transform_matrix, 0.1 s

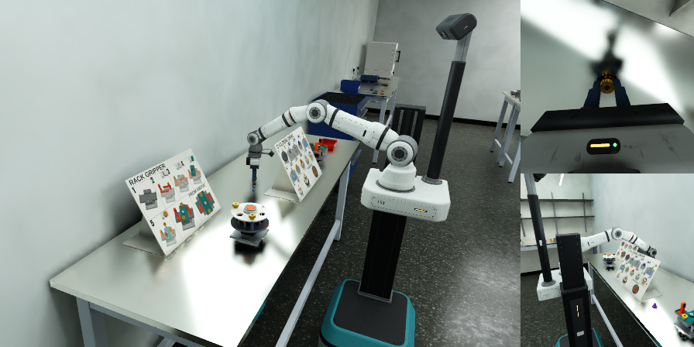R -19 -706 20, -1 0 -100, 93 37 -1, 24. Base. Camera 1668 6 763, -86 -35 -36, -39 92 4
matrix: -0.371 0.929 -0.005 -0.019 0.929 0.371 -0.004 -0.706 -0.002 -0.006 -1.000 0.020; gripper: 0.024
base: 0.000 0.000 0.000

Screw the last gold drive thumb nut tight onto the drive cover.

matrix: -0.458 0.889 -0.005 -0.002 0.889 0.458 -0.005 -0.706 -0.002 -0.006 -1.000 0.039; gripper: 0.000
